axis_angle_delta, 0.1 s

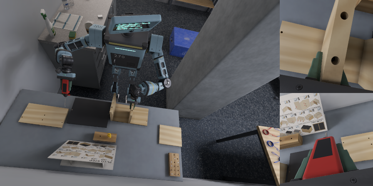R 493 -397 1124, 76 0 -65, 0 -100 0, 42. L 502 122 930, 42 -2 -91, -5 -100 0, 18. Base. Camera 973 49 2058, -49 10 -87, -6 99 15

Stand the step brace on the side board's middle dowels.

right position: 0.0 0.0 -0.1; rotation: 0.20 0.98 0.00 0.1; gripper: 3.2
left position: -0.1 0.0 -0.1; rotation: -0.38 0.93 0.00 1.0; gripper: 4.0
base: 0.0 0.0 0.0
